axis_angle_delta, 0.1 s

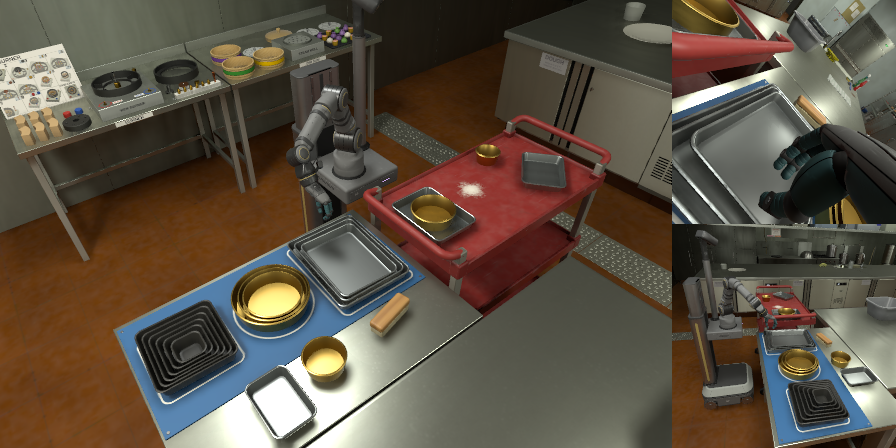R 379 -347 940, -1 0 -100, 100 3 -1, 25, tips 13 20 104, 18 58 105, 4 57 105. Base. Camera 1451 -1015 1990, -63 42 -66, 59 81 -5

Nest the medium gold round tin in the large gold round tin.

position: -0.5 0.1 5.5; rotation: 0.04 -0.34 -0.94 2.1; gripper: 2.4; thumb: 0.0 0.1 0.0; index: 0.0 -0.1 0.0; middle: -0.1 0.1 0.0
base: 0.0 0.0 0.0
